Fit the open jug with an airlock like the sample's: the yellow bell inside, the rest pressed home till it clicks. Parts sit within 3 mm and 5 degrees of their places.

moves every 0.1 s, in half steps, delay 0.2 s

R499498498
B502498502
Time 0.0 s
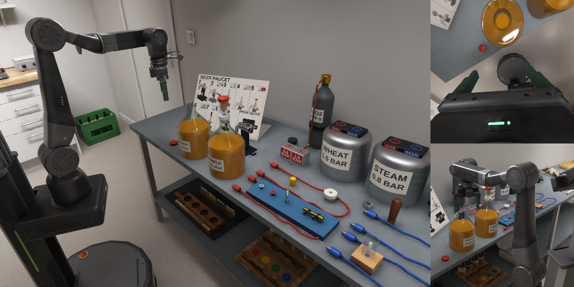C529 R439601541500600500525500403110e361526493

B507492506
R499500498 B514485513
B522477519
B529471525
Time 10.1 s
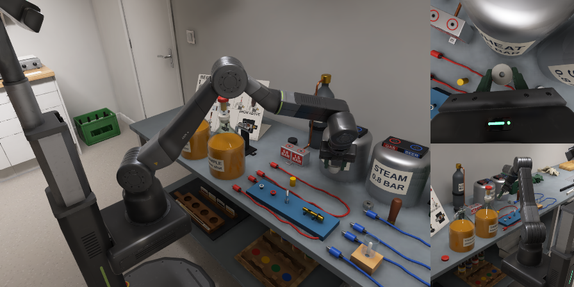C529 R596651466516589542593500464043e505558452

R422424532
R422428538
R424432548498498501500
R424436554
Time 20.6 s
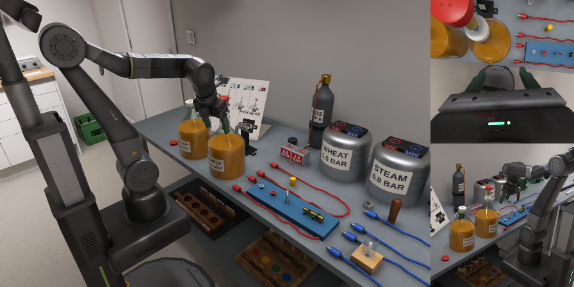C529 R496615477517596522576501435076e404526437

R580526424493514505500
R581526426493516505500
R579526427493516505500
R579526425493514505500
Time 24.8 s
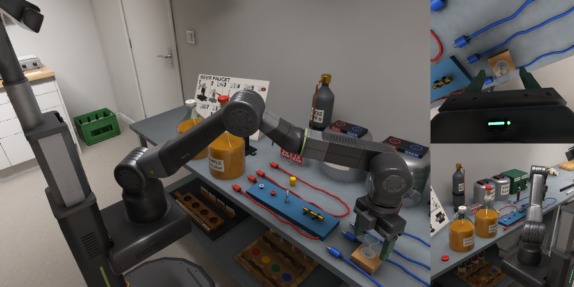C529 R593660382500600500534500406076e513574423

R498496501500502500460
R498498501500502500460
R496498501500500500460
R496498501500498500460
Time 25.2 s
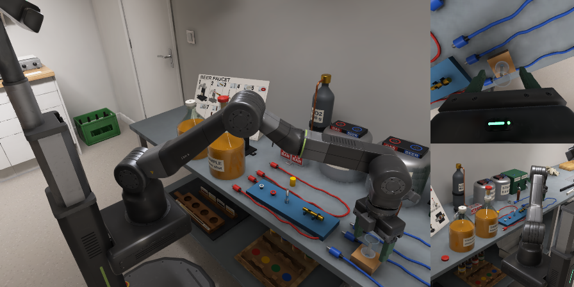C529 R593661382500600500533500406076e513575423

R498496501500500500478
R498498501
hold
hold
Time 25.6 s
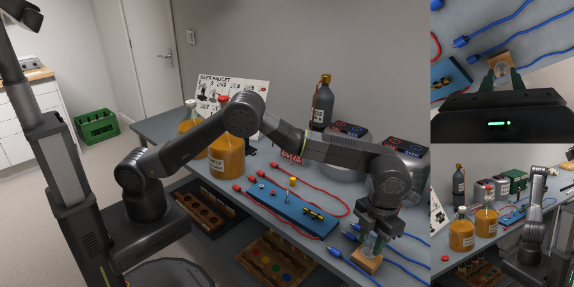C529 R593661382500600500533500406036e513575423

R497498499500500500490
hold
hold
R496474501
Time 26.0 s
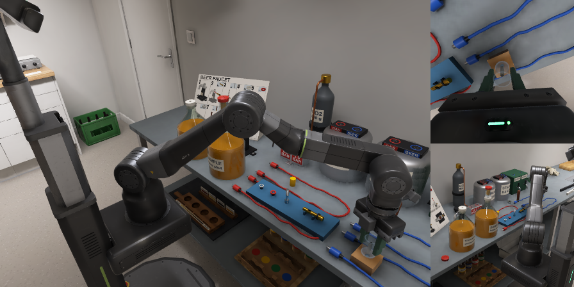C529 R593661382500600500533500406035e513575423

R495446504
R484424515499498498500
R470418528500494500500
R455414540500492500500
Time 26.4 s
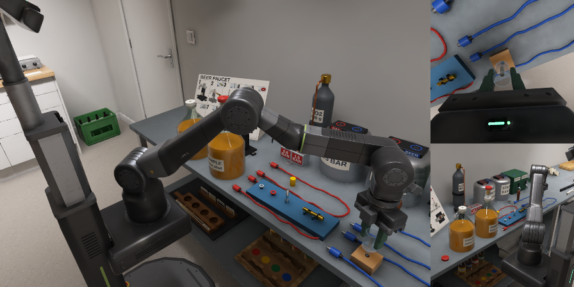C529 R592653383500600500533500406035e512573423

R448418548500492500500
R443422552501492502500
R439426553501490502500
R434432557501490502500
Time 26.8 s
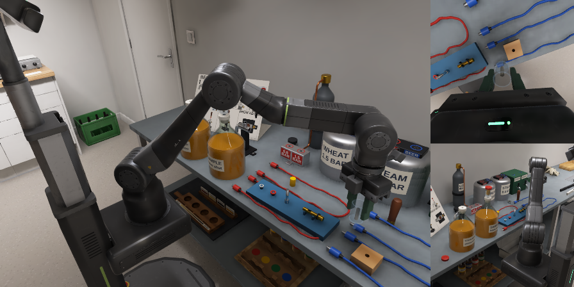C529 R584637391501600500538499408035e501557429

R431438561500490500500
R429444561500490500500
R425450563501490502500
R424456563501492502500
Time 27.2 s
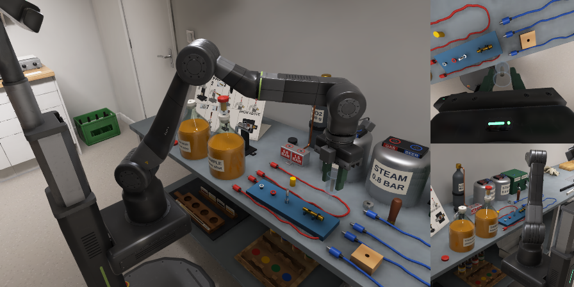C529 R570623404500600500545500411035e486543437

R422462564500492500500
R421468567500492500500
R419472569501492502500
R419474569501492502500
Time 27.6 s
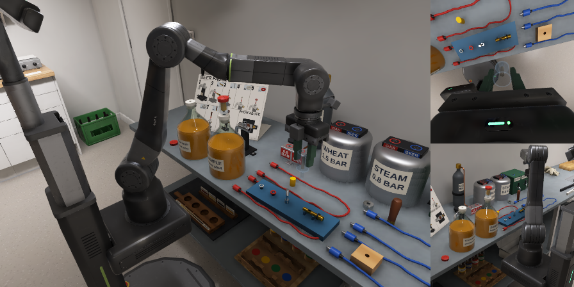C529 R552612420500600499552499414035e467532444

R419476569500492500500
R420480571500492500500
R420482571501492502500
R421482573501492502500
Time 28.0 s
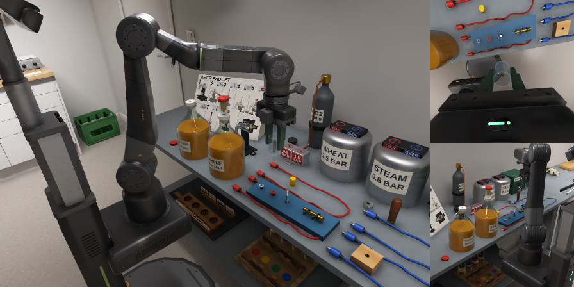C529 R536607433500600499556499417035e448525449

R423482574502492499500
R423482574502492499500
R426482575501492502500
R427482579501492502500
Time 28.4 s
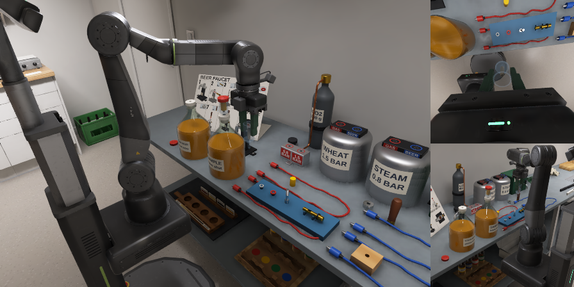C529 R519604450500600499561499421035e429523450

R430480580501492502500
R433476581503492501500
R435476582503492501500
R438474586501492502500
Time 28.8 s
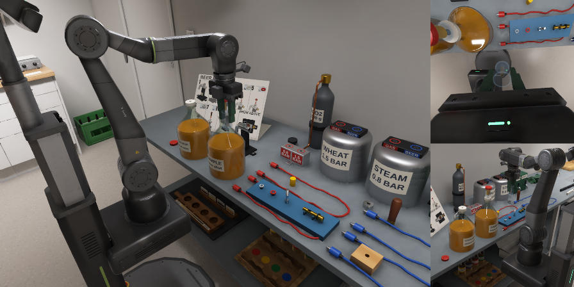C529 R501599469500600499567499426035e415523444

R442472589501492502500
R444472590503492501500
R447474591502492499500
R450476594502494499500
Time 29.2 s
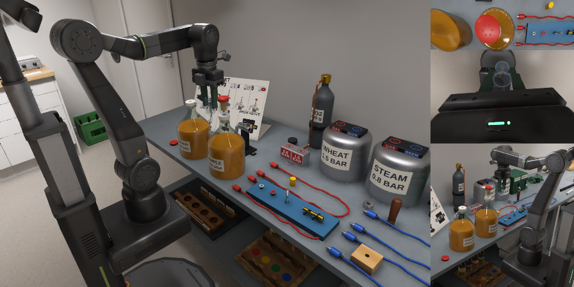C529 R489594485500600499571499429035e412524437

R453478597501494502500
R457480600501494502500
R459484601
R462490602503498501500
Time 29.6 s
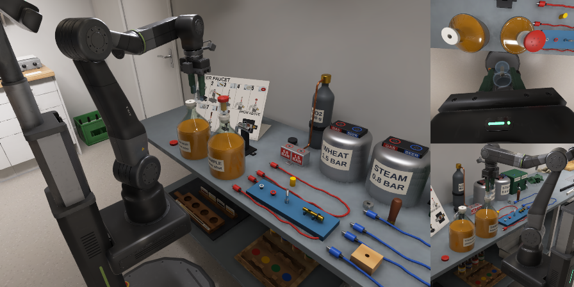C529 R476588508501600499575499434035e417524436

R464494603
R468500602501498502500
R472506596
R480508576
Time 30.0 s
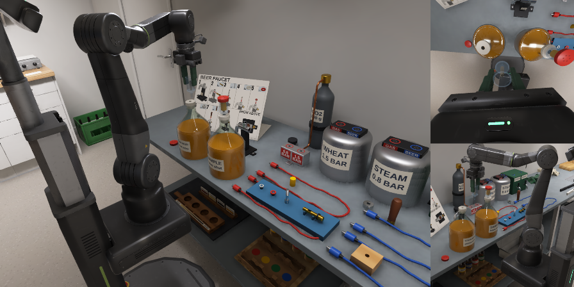C529 R468586530500600500576499435035e424523447

R488506552
R495502526
hold
hold
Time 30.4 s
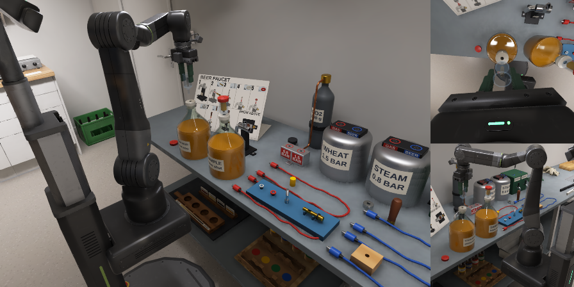C529 R464588545500600499576500435035e427524460

hold
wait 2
R503502497
hold
hold
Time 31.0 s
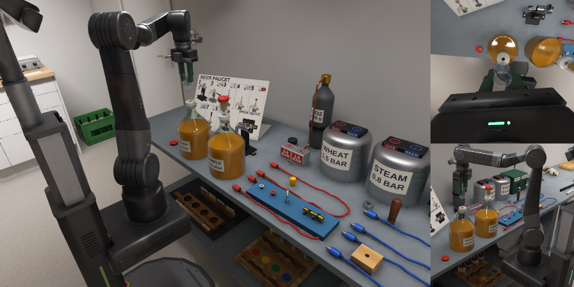C529 R464588545500600500576500435035e427524460

hold
R500522496
R502544495
R502538495
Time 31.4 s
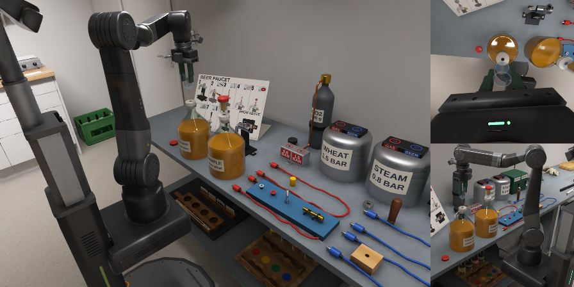C529 R464589545500600500576500435035e427524460

R501524497
R499518498
R499516498
R500510500
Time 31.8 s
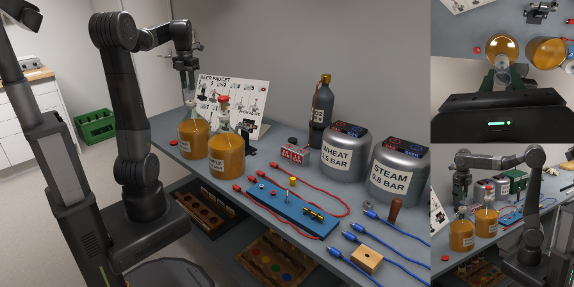C529 R465596544500600500576500435035e428524461

hold
hold
hold
R501504497
R501512497
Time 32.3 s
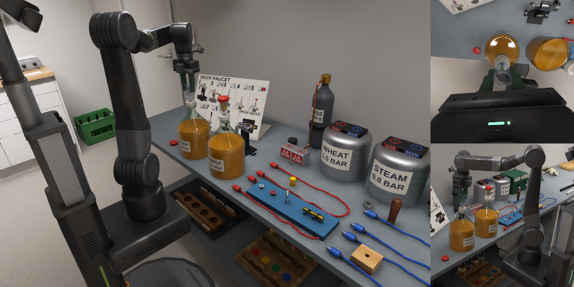C529 R465599545500600500576500435035e428524461

R499514498
R499514498
R499514498
R501514497
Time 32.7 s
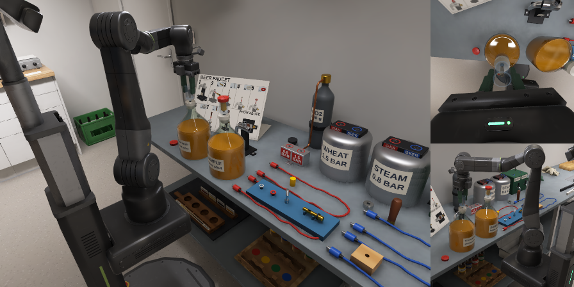C529 R465601544500600500576500435035e428524462

R501518497
R501522497
R501524497
R501526497
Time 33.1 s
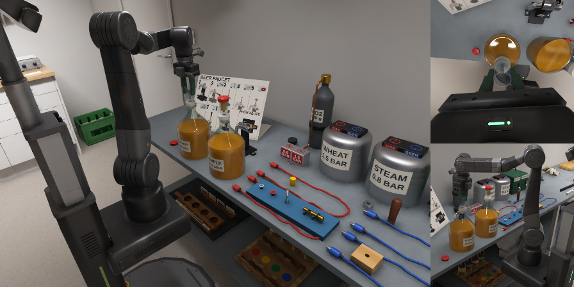C529 R465602544500600500576500435035e428524462

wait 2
R501514497
R501504497
R501500497
R501496497
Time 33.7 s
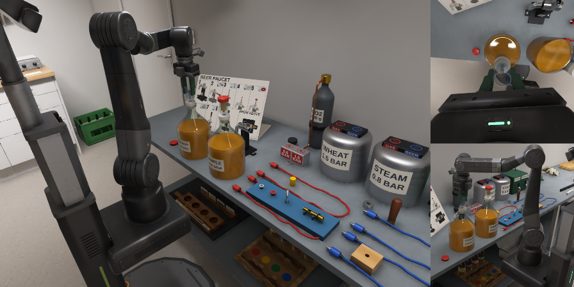C529 R465602545500600500576500435035e428524462

hold
hold
R501498497
hold
hold
hold
R501500497500500500500
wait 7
R501500497500500500519
hold
hold
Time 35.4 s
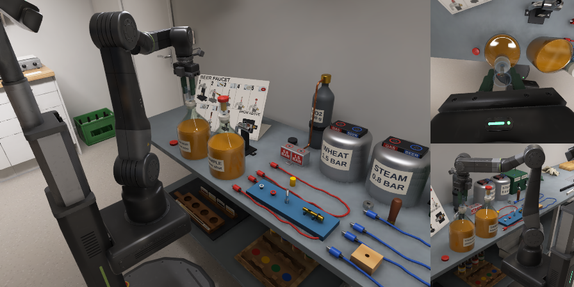C529 R465602545500600500576500435035e428524462

hold
hold
hold
R499472498
R501448497
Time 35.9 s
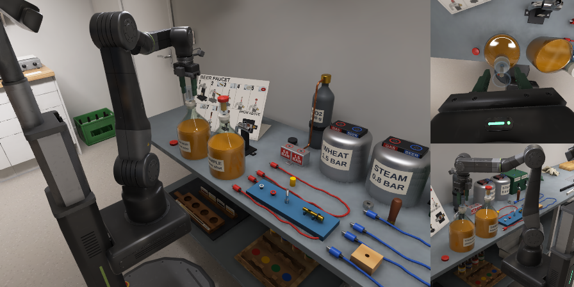C529 R465602544500600500576500435054e428524462

R510444492500502500503
R525454486500502500504
R551468472500502500500
R575484456498502501500
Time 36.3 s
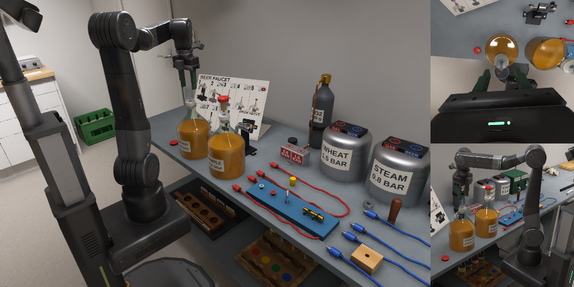C529 R465595544500600500576500435054e428524460

R588500449498504501500
R591514448500504500500
R590526449499504498500
R587536448499506498503
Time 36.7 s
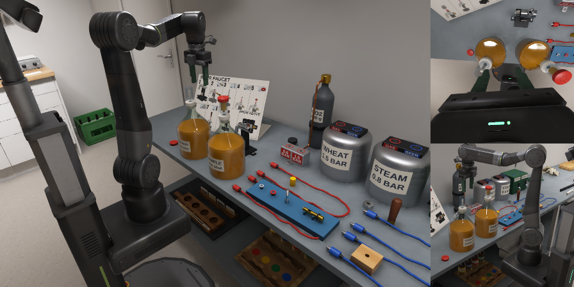C529 R480590536499600500575500433058e429524459

R583546449
R580552450499504498500
R575556450499504498500
R574560448500504500500
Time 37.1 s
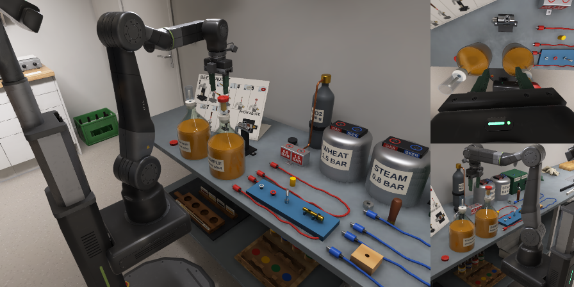C529 R498596526499600500572501431058e434524461

R572562447500504500500
R570562448499504498500
R567560447499504498500
R567560445499504498500
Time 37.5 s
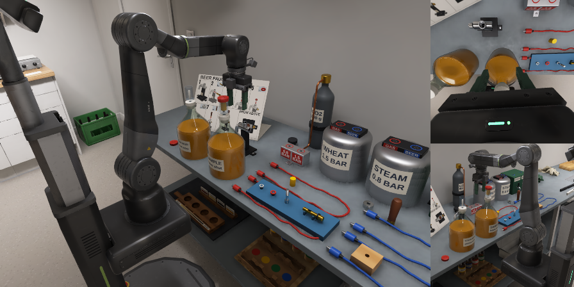C529 R516610513499600500570501429061e442526465

R567562445499504498500
R564562443499504498500
R562562444
R560562443499504498500
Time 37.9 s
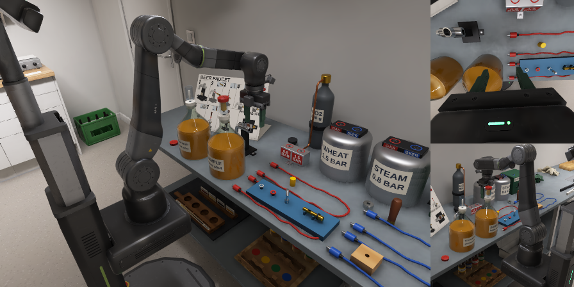C529 R532624501499600500568501427061e454529468

R560564443
R560566443499504498500
R556568444
R555568447500502500500
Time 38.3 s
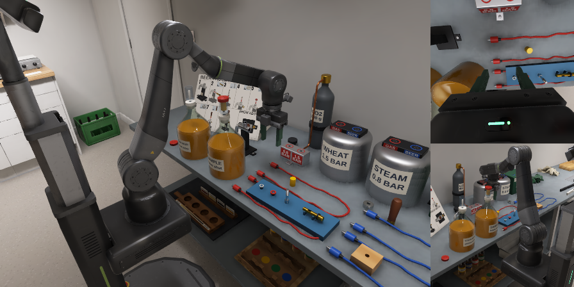C529 R544637490499600500566500425061e468534469

R550570451500502500500
R541570456499502498500
R527558470
R513542484
